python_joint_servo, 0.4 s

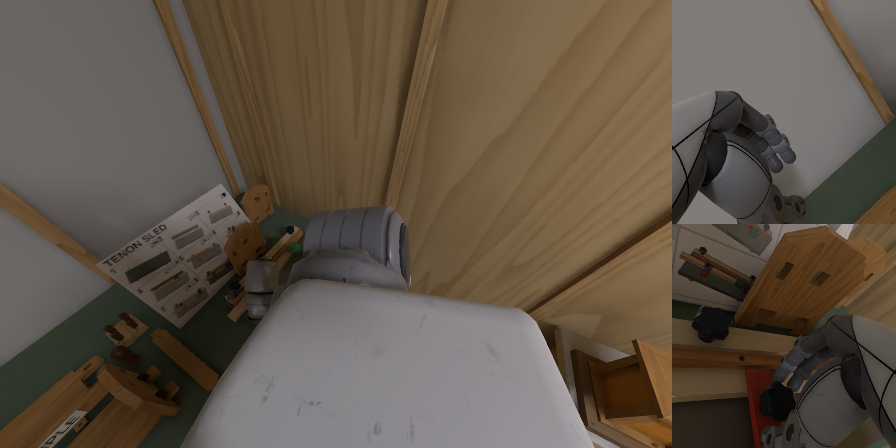R joints -20 20 -10 127 -18 -90 67, 359 -423 905, -1 -1 -100, 55 -83 0, 43, tips 14 21 134, 26 80 135, 7 81 135, -11 43 71. L joints 44 48 -40 118 38 -55 35, 692 120 1202, 33 -23 -91, -75 52 -41, 32, tips 15 -27 134, 25 -75 135, 7 -74 135, -11 -75 131. Torso joints 890. Base. Head -81 46. Camera 67 -78 1590, 11 -69 -72, -99 -16 0
right.servo_j([-0.352, 0.354, -0.177, 2.216, -0.317, -1.569, 1.171])
right.gripper.move(0.043)
right.move_thumb(0.014, 0.021, 0.134)
right.move_index(0.026, 0.080, 0.135)
right.move_middle(0.007, 0.081, 0.135)
right.move_ring(-0.011, 0.043, 0.071)
left.servo_j([0.774, 0.839, -0.697, 2.055, 0.662, -0.962, 0.608])
left.gripper.move(0.032)
left.move_thumb(0.015, -0.027, 0.134)
left.move_index(0.025, -0.075, 0.135)
left.move_middle(0.007, -0.074, 0.135)
left.move_ring(-0.011, -0.075, 0.131)
torso.move(0.890)
base.move(0.000, 0.000, 0.000)
head.move(-1.415, 0.800)

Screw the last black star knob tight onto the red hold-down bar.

right.servo_j([-0.513, 0.810, -0.197, 2.259, 0.196, -0.961, 0.702])
right.move_thumb(0.014, 0.022, 0.134)
left.servo_j([0.774, 0.837, -0.699, 2.050, 0.662, -0.960, 0.606])
head.move(-1.413, 0.800)
